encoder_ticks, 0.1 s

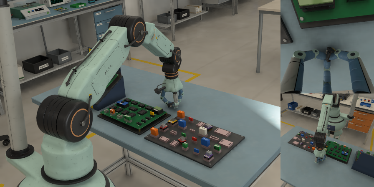R joints -12 52 70 -1 48 -42, 610 136 -3, 5 3 -100, 58 81 5, 5, tips 0 -12 131, 8 4 130, -9 5 131. Torso joints 286. Base. Camera -464 -789 740, 62 66 -43, 69 -71 -9
1914,2639,2842,2039,2597,1570,5,0,-12,131,8,4,130,-9,5,131,286,0,0,2048

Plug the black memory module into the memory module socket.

1914,2643,2842,2039,2592,1570,0,0,-7,127,0,0,124,1,1,122,286,0,0,2048
